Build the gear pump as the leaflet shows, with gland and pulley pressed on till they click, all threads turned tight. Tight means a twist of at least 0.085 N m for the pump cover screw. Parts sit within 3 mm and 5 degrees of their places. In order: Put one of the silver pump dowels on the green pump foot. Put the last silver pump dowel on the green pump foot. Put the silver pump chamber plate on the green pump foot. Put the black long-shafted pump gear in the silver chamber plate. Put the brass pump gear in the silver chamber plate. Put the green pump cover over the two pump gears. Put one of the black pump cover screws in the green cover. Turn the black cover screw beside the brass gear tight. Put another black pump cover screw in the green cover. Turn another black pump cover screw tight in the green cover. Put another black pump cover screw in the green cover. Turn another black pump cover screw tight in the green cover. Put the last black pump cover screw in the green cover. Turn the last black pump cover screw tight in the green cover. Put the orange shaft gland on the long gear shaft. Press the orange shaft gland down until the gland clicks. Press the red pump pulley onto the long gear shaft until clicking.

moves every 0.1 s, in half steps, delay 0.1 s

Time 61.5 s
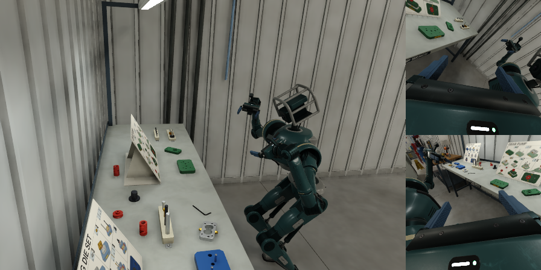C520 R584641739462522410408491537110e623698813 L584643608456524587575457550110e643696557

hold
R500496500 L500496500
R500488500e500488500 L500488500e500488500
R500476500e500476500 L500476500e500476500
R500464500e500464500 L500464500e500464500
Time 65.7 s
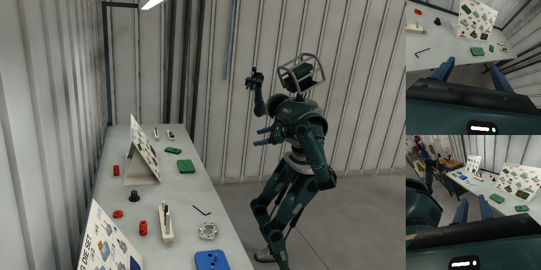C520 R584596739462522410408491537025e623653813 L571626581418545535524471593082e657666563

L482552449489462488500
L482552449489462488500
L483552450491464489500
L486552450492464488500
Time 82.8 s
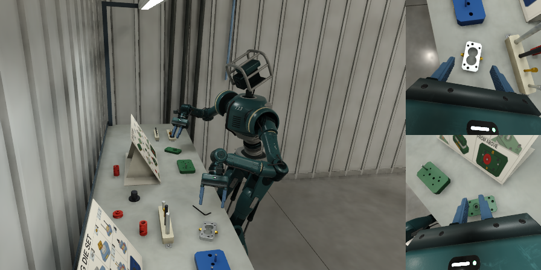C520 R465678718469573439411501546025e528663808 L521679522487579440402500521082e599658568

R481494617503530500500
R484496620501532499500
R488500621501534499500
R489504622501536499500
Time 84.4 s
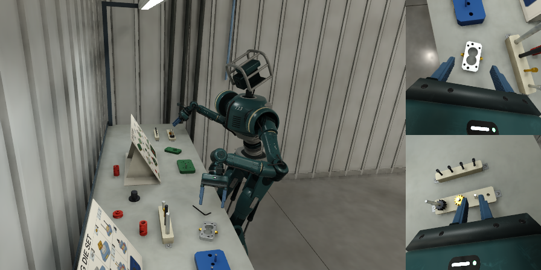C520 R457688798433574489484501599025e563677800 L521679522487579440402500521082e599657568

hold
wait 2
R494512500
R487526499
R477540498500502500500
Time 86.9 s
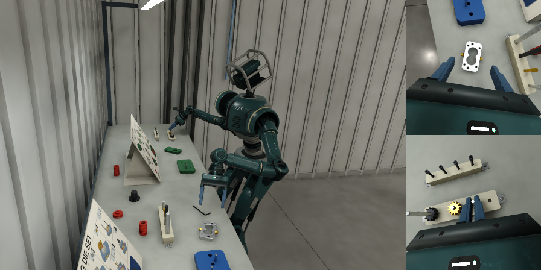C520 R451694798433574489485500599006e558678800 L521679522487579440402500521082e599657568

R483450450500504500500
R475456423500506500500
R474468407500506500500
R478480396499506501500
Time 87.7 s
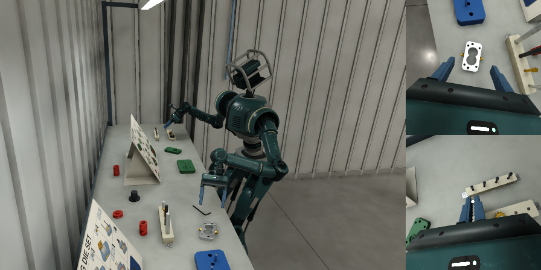C520 R443683764432574494492500600006e536677800 L521679522487579440402500521082e599657568

R503500392500502500500
R510502393497502500500
R514504392e437510457
R520504391e430494467
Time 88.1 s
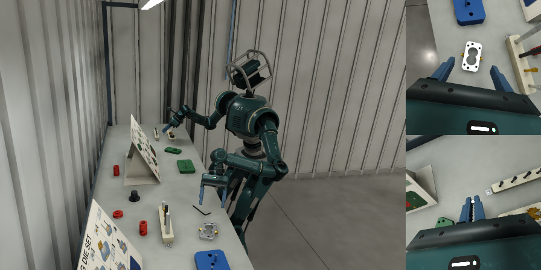C520 R444683744432573496494500600006e526679794 L521679522487579440402500521082e599657568

R526504394e426482469
R533506395e427482461
R537508396499498499500e425478454
R541508397e422468452
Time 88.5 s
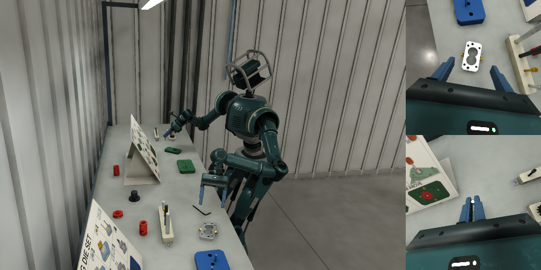C520 R450683719432573496494500600006e507676784 L521679522487579440402500521082e599658568

R544506400498496496500e421462445
R550504402498494496500e427466432
R554504404500494497500e438476420
R557504406e449480411
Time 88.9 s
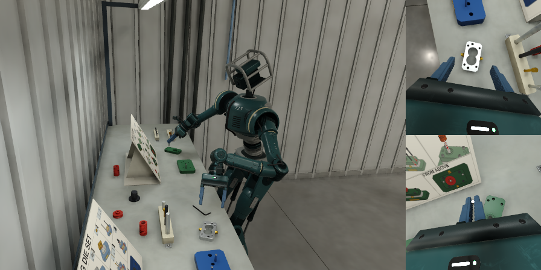C520 R459684698432573495492500600006e492669769 L521679522487579440402500521082e599658568

R562504408499494499500e454476405
R565506410500492497500e460472404
R566508414500492497500e467468403
R563514424500494497500e477470409
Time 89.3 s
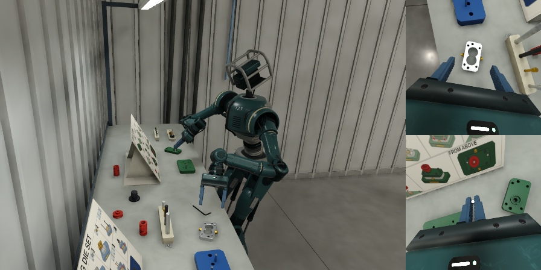C520 R472685679432573492488500599006e484664749 L521679522487579440402500521082e599657568

R555520436499494499500e486474423
R537524458e494482449
R520522478500496500500e499492477
R510514492e500498494
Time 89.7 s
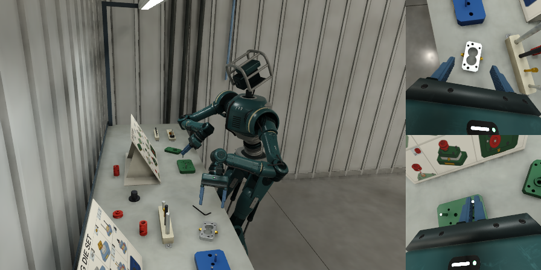C520 R482689667433573490485500599006e482660738 L521679522487579440402500521082e599657568

hold
hold
hold
R497508500e499496501
R497516500e496492502
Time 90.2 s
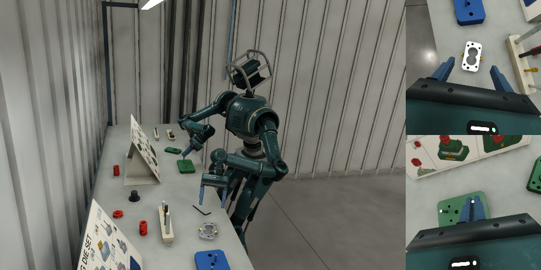C520 R482690667433573489484500599006e482660737 L521679522487579440402500521082e599657568

R499518499e494490500
R500516500501500499500e494490500
R500514500e494490500
R500514500e494490500
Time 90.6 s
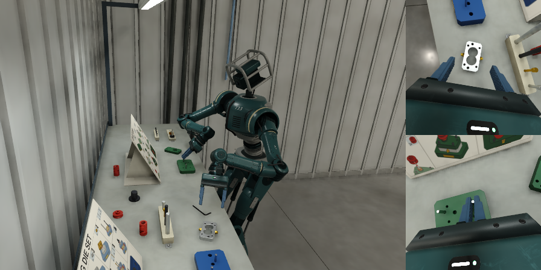C520 R482693667433573489484500599006e481657737 L521679522487579440402500521082e599657568

R501514501e496490499
R501512501e494490500
Re496492499
hold
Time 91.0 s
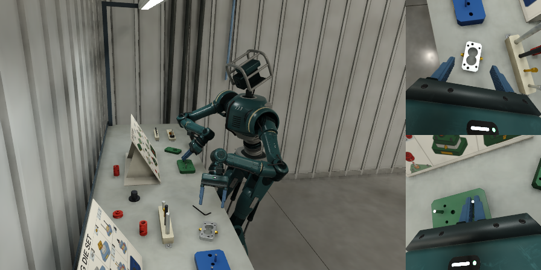C520 R482695667432573489484500599006e480655737 L521679522487579440402500521082e599657568

hold
R500506500500500497516 L500510500
R501504501 L500526500e510494498
R504496501 L499546501e513494498
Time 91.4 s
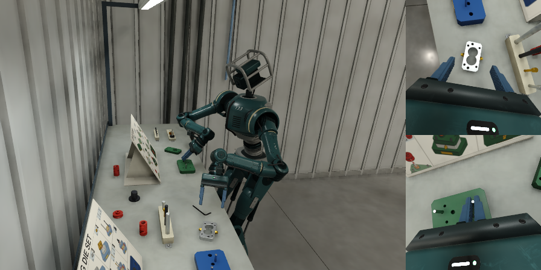C520 R482696667433573489484500599010e480655737 L521680522487579440402500521082e599658568

R510486501e495484490 L499558499e511502502
R520476502e489468482 L497552497499500501500
R523464507e486454479 L498536496
R504452525503494494500e477430514 L500518497
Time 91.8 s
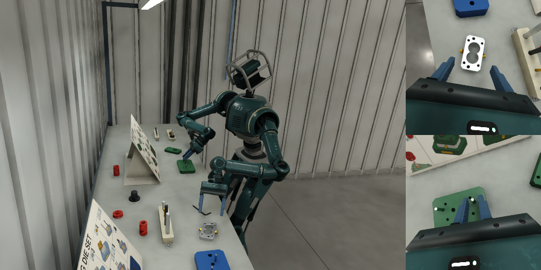C520 R485692667433574489484501599022e478650734 L520691522487578439402500521082e601658569

R475444545504490490500e468396560
R449452562504488487500e477396600
R434464570504488487500e495426628
R427474575502486489500e516456641
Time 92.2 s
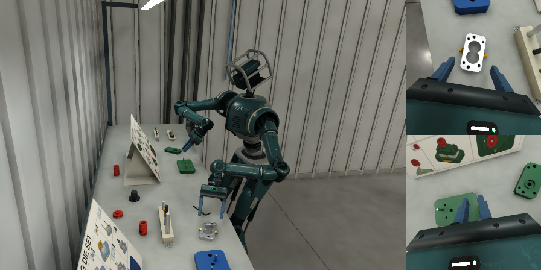C520 R479682677439578486477500597022e474631753 L520693521487578439402500521082e601659569

R428476577502486491508
R434478583504486493500
R438480587503486494500
R447480592501488496500
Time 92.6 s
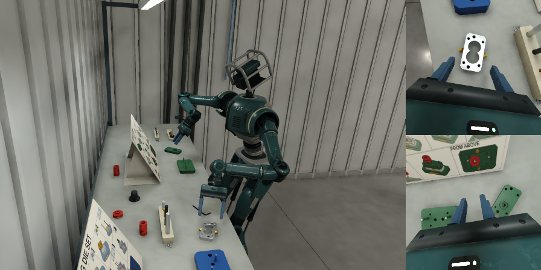C520 R464677694446582482467500595030e482626781 L520693521487578439402500521082e601659569

R454480596501488499500
R464478600501488499500
R473480605500486500500
R482480607501486501500
